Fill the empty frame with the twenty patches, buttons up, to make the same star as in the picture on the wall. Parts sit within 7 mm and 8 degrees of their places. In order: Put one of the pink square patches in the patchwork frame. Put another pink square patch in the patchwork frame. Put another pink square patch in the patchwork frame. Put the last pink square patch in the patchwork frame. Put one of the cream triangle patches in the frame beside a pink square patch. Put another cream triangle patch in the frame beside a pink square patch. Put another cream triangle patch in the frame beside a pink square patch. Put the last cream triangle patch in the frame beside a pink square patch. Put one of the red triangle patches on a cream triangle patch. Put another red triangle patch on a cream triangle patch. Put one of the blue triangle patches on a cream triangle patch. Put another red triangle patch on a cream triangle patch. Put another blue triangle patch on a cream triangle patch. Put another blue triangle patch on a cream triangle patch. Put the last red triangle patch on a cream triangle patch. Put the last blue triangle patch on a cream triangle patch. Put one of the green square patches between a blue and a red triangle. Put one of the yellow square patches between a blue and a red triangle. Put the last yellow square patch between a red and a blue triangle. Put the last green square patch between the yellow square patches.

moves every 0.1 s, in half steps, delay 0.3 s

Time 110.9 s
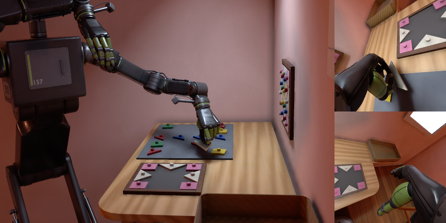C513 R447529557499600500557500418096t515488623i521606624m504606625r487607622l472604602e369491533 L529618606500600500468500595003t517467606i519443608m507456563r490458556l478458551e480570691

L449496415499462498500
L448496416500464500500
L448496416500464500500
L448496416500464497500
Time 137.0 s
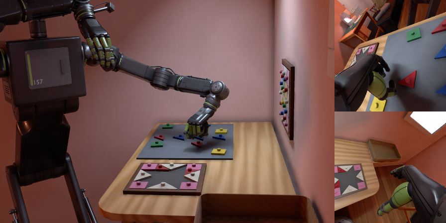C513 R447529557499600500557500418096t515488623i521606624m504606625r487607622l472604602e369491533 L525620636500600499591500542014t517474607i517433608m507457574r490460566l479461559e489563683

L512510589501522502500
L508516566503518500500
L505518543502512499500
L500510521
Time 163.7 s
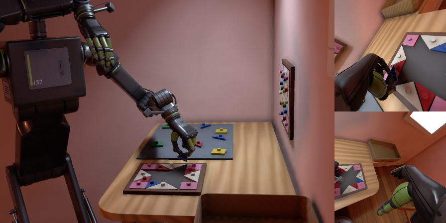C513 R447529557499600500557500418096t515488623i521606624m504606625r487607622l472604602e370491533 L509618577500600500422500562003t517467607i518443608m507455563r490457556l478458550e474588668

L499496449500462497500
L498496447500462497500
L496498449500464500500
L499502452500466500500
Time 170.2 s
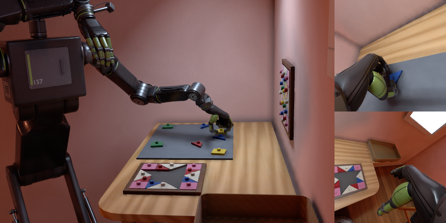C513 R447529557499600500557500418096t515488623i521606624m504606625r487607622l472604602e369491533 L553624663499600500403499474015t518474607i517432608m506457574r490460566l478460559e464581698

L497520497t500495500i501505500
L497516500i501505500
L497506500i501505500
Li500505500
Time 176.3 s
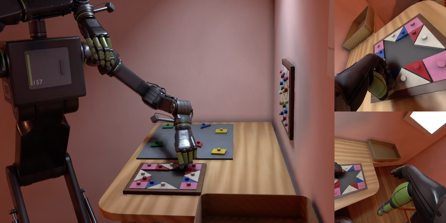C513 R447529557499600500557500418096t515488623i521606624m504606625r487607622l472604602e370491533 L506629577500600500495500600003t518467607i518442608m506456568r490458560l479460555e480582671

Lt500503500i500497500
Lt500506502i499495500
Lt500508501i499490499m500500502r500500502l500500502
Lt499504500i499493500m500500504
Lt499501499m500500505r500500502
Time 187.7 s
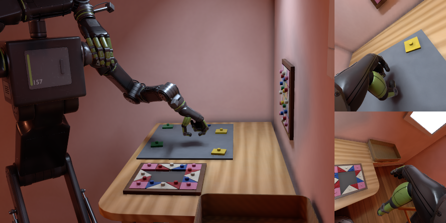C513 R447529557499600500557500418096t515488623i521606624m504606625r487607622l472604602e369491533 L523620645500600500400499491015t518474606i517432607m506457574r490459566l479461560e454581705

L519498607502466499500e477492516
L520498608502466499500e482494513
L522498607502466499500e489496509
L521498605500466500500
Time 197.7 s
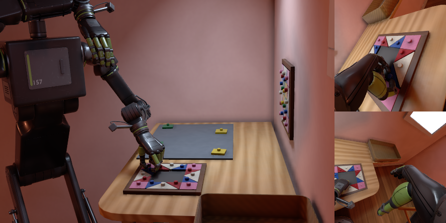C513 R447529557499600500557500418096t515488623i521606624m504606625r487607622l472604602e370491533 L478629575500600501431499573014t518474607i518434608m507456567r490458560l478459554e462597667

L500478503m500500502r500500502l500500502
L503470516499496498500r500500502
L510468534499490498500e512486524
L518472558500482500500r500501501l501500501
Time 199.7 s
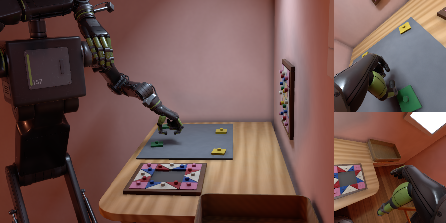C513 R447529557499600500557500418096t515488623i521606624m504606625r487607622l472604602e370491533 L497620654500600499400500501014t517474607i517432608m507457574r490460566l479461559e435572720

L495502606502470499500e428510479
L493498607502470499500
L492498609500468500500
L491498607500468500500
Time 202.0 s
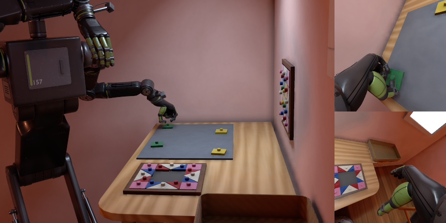C513 R446529557499600500557500418096t515488623i521606624m504606625r487607622l472604602e370491533 L494625722500600500421500439014t517474607i517432608m507457574r490460566l479461559e397576713

L497508500i501505500
Lt500499500i501505500
Lt500498500i500505500
Lt500497500i500505500
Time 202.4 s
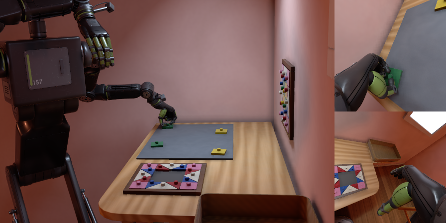C513 R446529557499600500557500418096t515488623i521606624m504606625r487607622l472604602e370491533 L494628722500600500421500439007t517469607i518438608m507457574r490460566l479461559e397577712

Lt500499500i500501500
Lt500499498i500502498m500500499
Lt501496497i501505496m500500497r500500497l501500498
L499488498i501505497
L499478496i501505498m500500497r500500497l501500497
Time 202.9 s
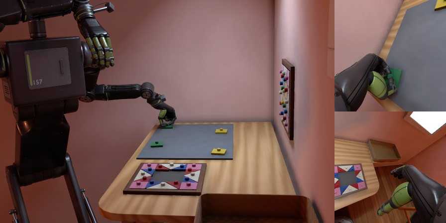C513 R446529557499600500557500418096t515488623i521606624m504606625r487607622l472604602e370491533 L494628722500600500421500439003t517468607i518442609m507457574r490460566l479461559e397577712

L501466483500504500500m500500497r500500497l501500497
L502460465500510500500m500500497r500500497
L502464441500518500500m500500497r500500497l500500498
L504472418500524500500t499497498i501506497m500500497r500500497l500500498
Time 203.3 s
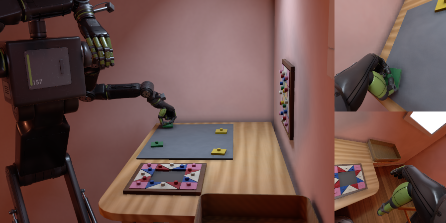C513 R446529557499600500557500418096t515488623i521606624m504606625r487607622l472604602e370491533 L494626722500600500421500439002t518467606i518442608m507457571r490460563l479461557e397577712

L506482404500528500500
L505488397500530500500m500500497r500499498l500499498e521504503
L505494394500532500500
L505498394498532501500
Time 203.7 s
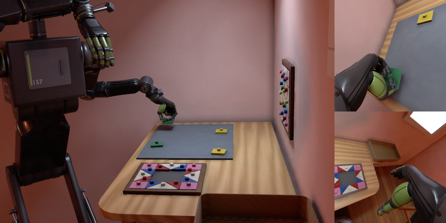C513 R446529557499600500557500418096t515488623i521606624m504606625r487607622l472604602e370491533 L495619710500600500414500449002t518466606i518442608m507457567r491460560l479461554e398576714

L505498397498532501500m500499498r499499499l500499499
L505498397500532500500
L505498394500532500500
L505496394499532498500r500499499l500499499e560522491
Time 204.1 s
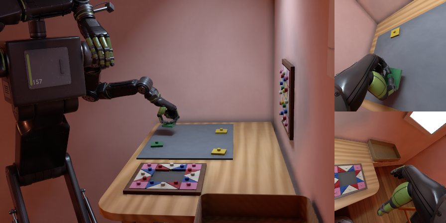C513 R446529557499600500557500418096t515488623i521606624m504606625r487607622l472604602e370491533 L496618687500600500404500471002t518466606i518442608m507457564r491459558l479460552e404578714

L503496395497532500500e566520489
L503498395498532501500e570524481
L503498395500532500500e573524472
L503498395500530500500e575522468
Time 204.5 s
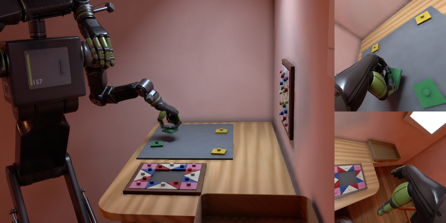C513 R447529557499600500557500418096t515488623i521606624m504606625r487607622l472604602e370491533 L497618663500600501400500495003t518466606i518442608m507456563r490458557l478459551e415583712

L503498395498530501500e577522461
L503498395497532500500
L503498395499532498500
L503496395500532500500
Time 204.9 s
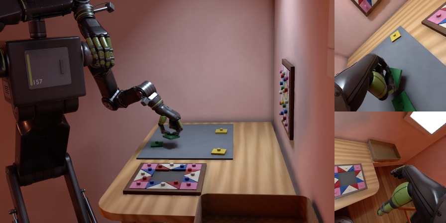C513 R447529557499600500557500418096t515488623i521606624m504606625r487607622l472604602e370491533 L498618637500600501402500522003t518466606i518442608m507456563r490458556l478459551e436590704

L505496397498532501500
L502496397497532500500
L502496397497532500500
L502498397498532501500
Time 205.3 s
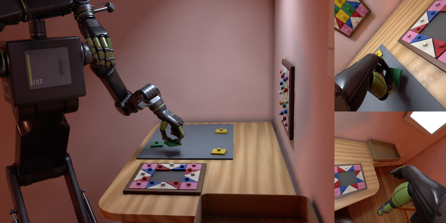C513 R447529557499600500557500418096t515488623i521606624m504606625r487607622l472604602e370491533 L500618617500600501409500542003t518466606i518442608m507456563r490458556l478459551e448593694

L502498397499532498500
L502498397497530500500
L501500402497528500500
L499506412497526500500
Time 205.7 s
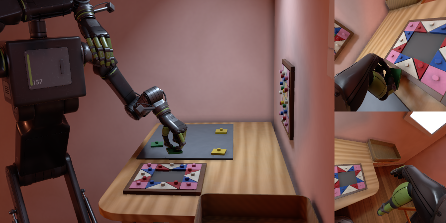C513 R447529557499600500557500418096t515488623i521606624m504606625r487607622l472604602e370491533 L501618594500600501422499563003t518466606i518442608m507456563r490458556l478459551e460595678

L499516433498522501500
L498522457498514501500
L496520480497506500500
L496518495
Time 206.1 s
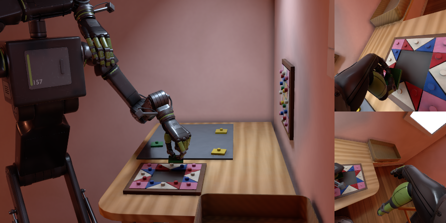C513 R447529557499600500557500418096t515488623i521606624m504606625r487607622l472604602e370491533 L502619573500600501438500578003t518466606i518442608m507456563r490458556l478459551e467594661

hold
hold
L498498501
hold
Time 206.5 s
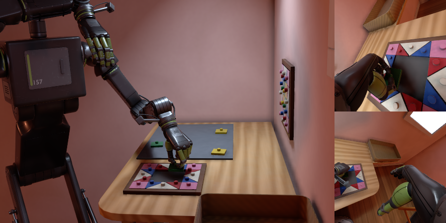C513 R447529557499600500557500418096t515488623i521606624m504606625r487607622l472604602e370491533 L502624567500600500443500582003t518466606i518442608m507456563r490458556l478459551e467595657

hold
hold
L497496503
L495496504
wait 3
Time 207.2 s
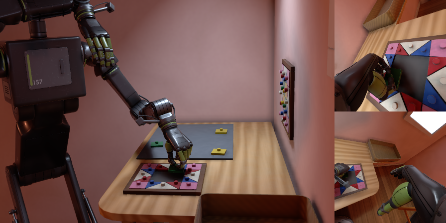C513 R447529557499600500557500418096t515488623i521606624m504606625r487607622l472604602e370491533 L502624567500600500443500582003t518466606i518442608m507456563r490458556l478459551e467595658

L497500500500502500500
L498504501500508500500t499498499i501507496m500499500r500499499
L498508501500508500500
L498508501
L497508500
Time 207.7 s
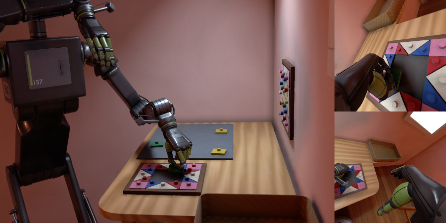C513 R447529557499600500557500418096t515488623i521606624m504606625r487607622l472604602e370491533 L502625567500600500444500583003t518466606i518442608m507455563r490458556l478459551e467594659

L498508501
L500506503
L501506502
L501506502
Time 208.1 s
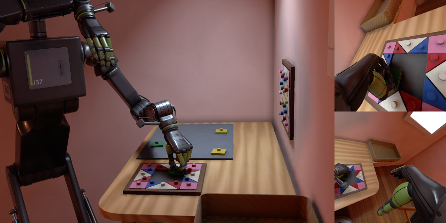C513 R447529557499600500557500418096t515488623i521606624m504606625r487607622l472604602e370491533 L502627567500600500446500584003t517467606i518443608m507455563r490457556l478459551e467595659

hold
hold
Li501505497
Lt500499500i501502499
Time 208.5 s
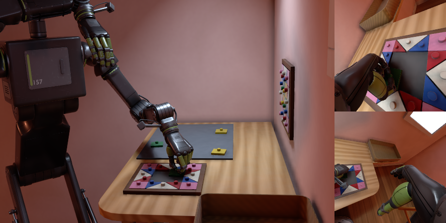C513 R447529557499600500557500418096t515488623i521606624m504606625r487607622l472604602e370491533 L503629568500600500446500584003t517467607i518443608m507455563r490457556l478459551e467595659

Lt500501500i500499500
Lt500504501i499497500
Lt500505501i499495500
Lt500509501i499490499m500501505r500501502l500501501
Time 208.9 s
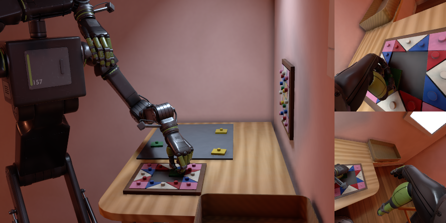C513 R447529557499600500557500418096t515488623i521606624m504606625r487607622l472604602e370491533 L503629568500600500446500584004t517467607i519442608m507455563r490457556l478459551e467595659

Lt500504499i499493499m500501506r500502506l500502505
Lm500500506r500501504l500501504
L498496501i500499500m500500506r500501506l500500504
L498488501m500501505r500501505l501501504
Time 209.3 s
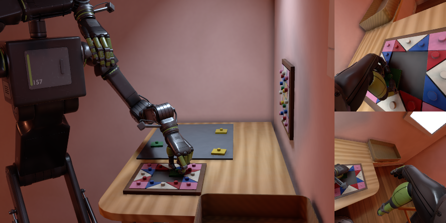C513 R447529557499600500557500418096t515488623i521606624m504606625r487607622l472604602e370491533 L503629568500600500446500584015t517475608i517434608m507455565r490458557l478459551e467595659

L498478501t500499500r500501505l501501504
L506470510500502500500r500500502
L519468526m499500501r500500501
L537470544500502500500l500500501
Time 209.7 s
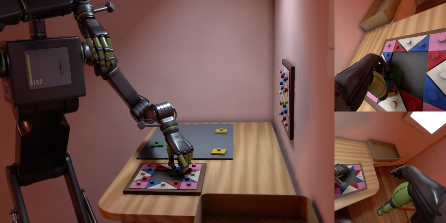C513 R447529557499600500557500418096t515488623i521606624m504606625r487607622l472604602e370491533 L503628568500600500446500584015t517474607i517432607m507456573r490460564l478461557e467595659

L551476561500504500500m500500501
L562484574500504500500
L568490578500504500500
L568494581500504500500
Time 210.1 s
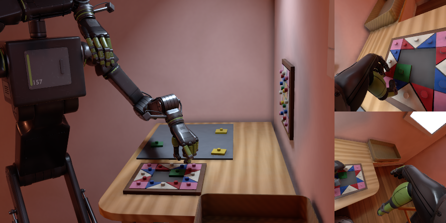C513 R447529557499600500557500418096t515488623i521606624m504606625r487607622l472604602e370491533 L509622575500600500448500585015t518474607i517432607m506457574r490460566l479461559e471592664

L567496580500506500500
L568498581
L568498581502504499500
L563504575502504499500
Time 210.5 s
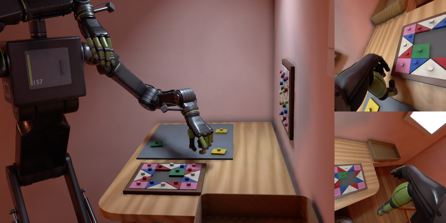C513 R447529557499600500557500418096t515488623i521606624m504606625r487607622l472604602e370491533 L524620592500600500451500587014t518474607i517432607m506457574r490460566l479461560e475584677

L558512569500504500500
L545516554500504500500
L528516537
L513510518
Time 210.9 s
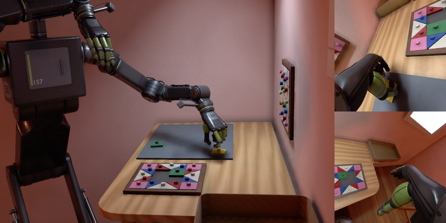C513 R447529557499600500557500418096t515488623i521606624m504606625r487607622l472604602e369491533 L539621609500600500454500589014t518474607i517432607m506457574r490460566l479461560e478577686

hold
hold
hold
hold
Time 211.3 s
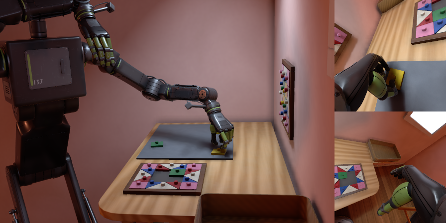C513 R447529557499600500557500418096t515488623i521606624m504606625r487607622l472604602e369491533 L545624616500600500455500589014t518474607i517432607m506457574r490460566l479461560e479575687

L497508500t500495500i500504501
L497520500
L497516500i501505500
L496508501i501506500
Lt500499500i501506500
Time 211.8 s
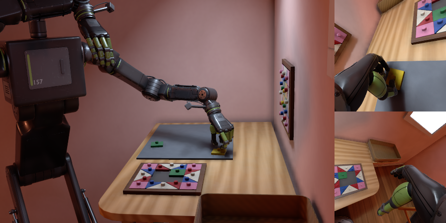C513 R447529557499600500557500418096t515488623i521606624m504606625r487607622l472604602e369491533 L545625616500600500455500589013t518473607i517433608m506457574r490460566l479461560e479576686

Lt500499500i500505500
Lt500497500i500506500
Lt500498500i500501500
Lt500499498i500502498m500500499l500500499
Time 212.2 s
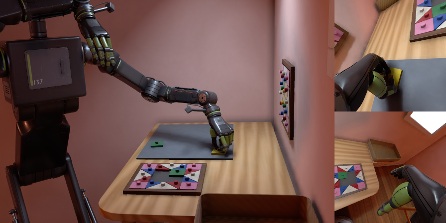C513 R447529557499600500557500418096t515488623i521606624m504606625r487607622l472604602e369491533 L545628616500600500455500589005t518468607i518440608m506457574r490460566l479461560e478577686

L497496500t501497497i501504496m500500497r500500497l501500497
L497488500i501505497
L496476498t500496499i501505498m500500497r500500497l501499497
L490466488m500500497r500500497l501500497
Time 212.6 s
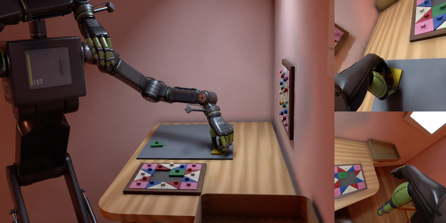C513 R447529557499600500557500418096t515488623i521606624m504606625r487607622l472604602e369491533 L545628616500600500455500589004t517468607i518442609m506457574r490460566l479461560e478577686

L478460474500498500500m500500497l500500498
L462462451500496500500m500500497r500500497l500500498
L449470433500496500500
L440480420500496500500m500500497r500500497l500499498e496524464
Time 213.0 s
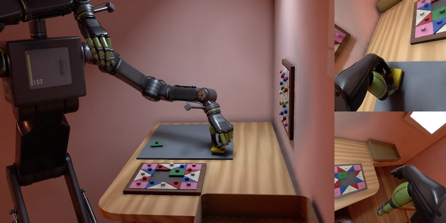C513 R447529557499600500557500418096t515488623i521606624m504606625r487607622l472604602e369491533 L544624615500600500455500589003t518467606i518442608m507456570r491460562l479460556e479576687

L435486413500494500500e494532453
L434492412500494500500m500500497r499499498l500499498
L432496413499494498500
L432496413499494498500
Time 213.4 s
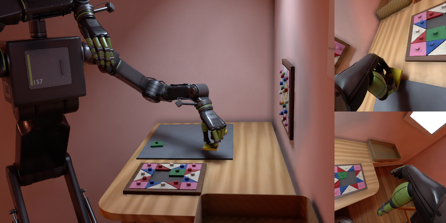C513 R447529557499600500557500418096t515488623i521606624m504606625r487607622l472604602e369491533 L534618601500600500453500588002t518467606i518442608m507456567r491460559l479460553e479578682

L432496413500494500500i501506497m500499498r500499499l500499499
L435496413500496500500
L435496413499496498500
L438500419499494498500r500498499
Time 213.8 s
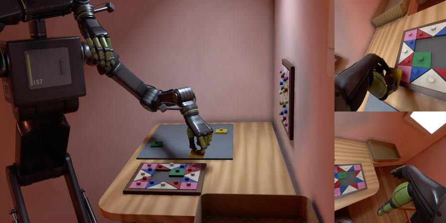C513 R447529557499600500557500418096t515488623i521606624m504606625r487607622l472604602e369491533 L518618579500600500448500585002t518467606i518442608m507456564r490459557l479459552e476587666

L442506428500494500500
L455516446
L472522466
L487522485
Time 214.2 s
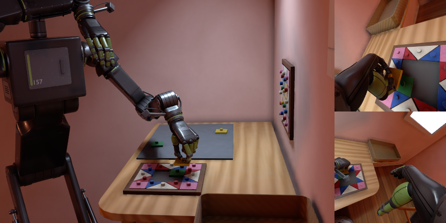C513 R447529557499600500557500418096t515488623i521606624m504606625r487607622l472604602e370491533 L506618563500600500444500583003t518467606i518443608m507455563r490458556l478458551e473590653

L495520497
L496512501
hold
hold
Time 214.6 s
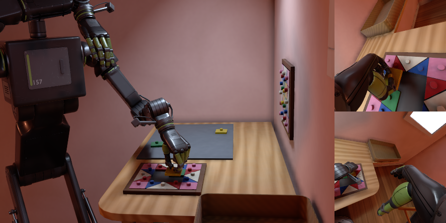C513 R447529557499600500557500418096t515488623i521606624m504606625r487607622l472604602e370491533 L500622554500600500443500582003t518467606i518443608m507455562r490457556l478458551e469593646

hold
L498500501500498500500
L500504503
L500506503
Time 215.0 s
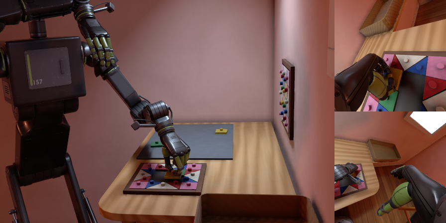C513 R447529557499600500557500418096t515488623i521606624m504606625r487607622l472604602e370491533 L500624554500600500443500582003t518467606i518443608m507455562r490457556l478458551e468593646

L498508501
L497508500
L499508498
L499508498
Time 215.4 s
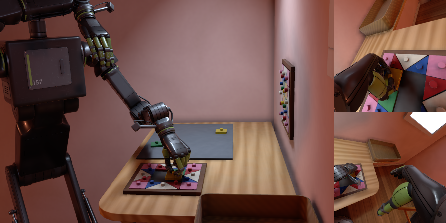C513 R447529557499600500557500418096t515488623i521606624m504606625r487607622l472604602e370491533 L500626554500600500443500582003t518467606i518443608m507455562r490457556l478458551e468594646

L500508497
L500504497
L499500498
hold
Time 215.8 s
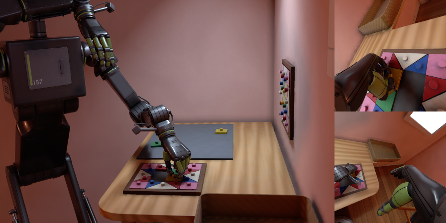C513 R447529557499600500557500418096t515488623i521606624m504606625r487607622l472604602e370491533 L500628554500600500443500582003t518467606i518443608m507455562r490457556l478458551e467594646

hold
L498498501t500498499i501503498
Lt500499500i500501500
Lt500502500i500498500
